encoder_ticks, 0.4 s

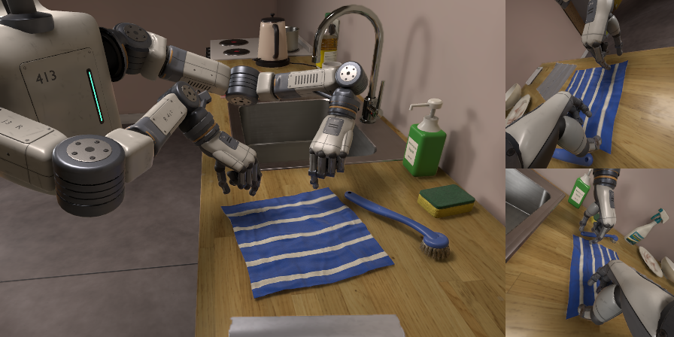R joints 75 -7 -94 104 39 -91 89, 336 168 60, 0 0 -100, 93 36 0, 25, tips 15 19 125, 15 75 125, 6 44 74, -10 40 66, -22 39 60. L joints 52 44 -26 60 86 -103 -85, 468 296 59, -1 1 -100, -1 100 1, 25, tips 15 -19 124, 16 -74 125, 6 -44 75, -10 -40 66, -21 -39 59. Torso joints 632. Camera 691 -353 484, -45 73 -51, 86 51 -3
2907,1971,982,3226,2488,1012,3058,25,15,19,125,15,75,125,6,44,74,-10,40,66,-22,39,60,2635,2547,1747,2730,3030,882,1080,25,15,-19,124,16,-74,125,6,-44,75,-10,-40,66,-21,-39,59,632

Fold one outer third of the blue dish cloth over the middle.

2863,1978,982,3239,2447,995,3050,16,15,24,124,15,70,125,6,44,73,-10,40,65,-21,39,60,2643,2541,1740,2686,3020,887,1044,17,16,-23,124,16,-72,125,6,-44,73,-11,-40,66,-21,-39,60,631
